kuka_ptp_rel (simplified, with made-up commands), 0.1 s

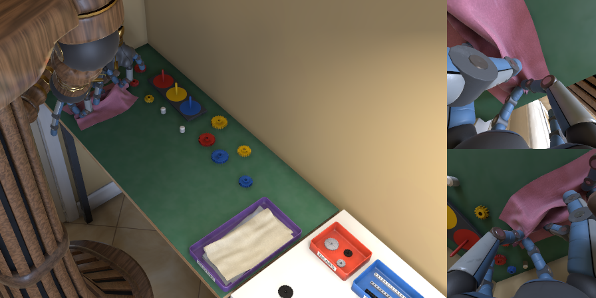R joints -66 35 52 58 -27 -83 -62, 587 186 832, 0 0 -100, 7 100 0, 1, tips 0 -6 175, 116 0 177, 0 15 174, -115 0 177. L joints 56 -22 -39 106 -14 -89 68, 420 234 795, -1 1 -100, -6 -100 -1, 0, tips 0 12 175, 117 0 176, 0 -8 173, -116 0 177. Torso joints 575. Base. Camera -559 -953 2297, 56 34 -75, 55 -84 3

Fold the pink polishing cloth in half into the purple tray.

R: PTP_REL {A1 -0.06, A2 -0.07, A3 0.02, A4 0.22, A5 0.05, A6 -0.13, A7 -0.06}
R: GRIP(0.0)
L: PTP_REL {A1 -0.01, A2 0.05, A3 -0.05, A4 0.33, A5 0.02, A6 -0.36, A7 -0.03}
L: GRIP(0.0)
